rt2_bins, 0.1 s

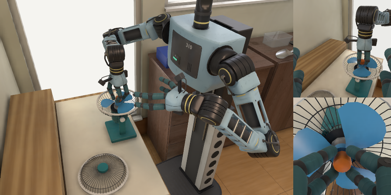R 371 -118 225, 0 0 -100, 24 -97 0, 11, tips 18 -14 131, 19 13 131, -19 13 131, -19 -13 130. L 361 158 425, 39 -91 -15, -92 -39 -4, 112, tips 19 66 131, 19 -66 131, -19 -66 131, -19 66 131. Base. Camera 692 728 883, -39 -71 -59, -88 47 2

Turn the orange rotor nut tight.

0 128 128 128 128 128 128 214 128 129 128 128 126 128 128 125 127 128 130 128 128 128 128 128 128 128 0 128 128 128 128 128 128 128 128 128 128 128 128 128 128 128
